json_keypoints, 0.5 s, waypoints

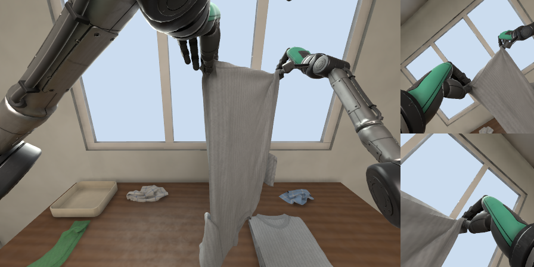R 784 -312 1566, 88 8 -47, 47 4 88, 0, tips 16 38 125, 22 52 126, 5 49 125, -12 47 121, -28 49 109. L 442 -19 1566, 70 -12 -70, -69 12 -71, 0, tips 15 -44 123, 22 -50 126, 4 -49 125, -13 -47 122, -28 -49 110. Base. Head 0 20. Camera 94 0 1551, 94 0 -34, 0 -100 0
{"right": {"points": [678.2, -322.0, 1622.4, 778.9, -312.7, 1557.1, 788.3, -311.8, 1574.7], "thumb": [16.5, 38.0, 125.0], "index": [21.5, 52.0, 126.2], "middle": [5.3, 48.9, 125.5], "ring": [-12.4, 47.2, 121.2], "little": [-27.6, 48.9, 109.4]}, "left": {"points": [357.9, -4.0, 1650.7, 435.2, -17.4, 1559.3, 449.0, -19.9, 1573.5], "thumb": [14.6, -43.6, 123.5], "index": [22.1, -50.2, 125.7], "middle": [3.9, -48.5, 125.2], "ring": [-12.6, -46.7, 122.0], "little": [-28.1, -49.3, 109.6]}, "base": [0.0, 0.0, 0.000], "head": [0.001, 0.347]}

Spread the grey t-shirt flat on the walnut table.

{"right": {"points": [677.5, -321.7, 1623.0, 778.3, -312.5, 1557.7, 787.6, -311.7, 1575.3], "thumb": [21.5, 82.5, 98.4], "index": [18.1, 24.3, 111.9], "middle": [4.9, 36.5, 118.2], "ring": [-12.4, 47.0, 121.1]}, "left": {"points": [357.4, -3.6, 1651.0, 434.7, -17.0, 1559.6, 448.5, -19.5, 1573.9], "thumb": [21.0, -82.2, 99.3], "index": [17.7, -24.6, 111.8], "middle": [4.7, -36.5, 118.7], "ring": [-12.6, -47.1, 122.0], "little": [-28.0, -50.2, 109.6]}, "base": [11.8, 20.7, 0.071]}
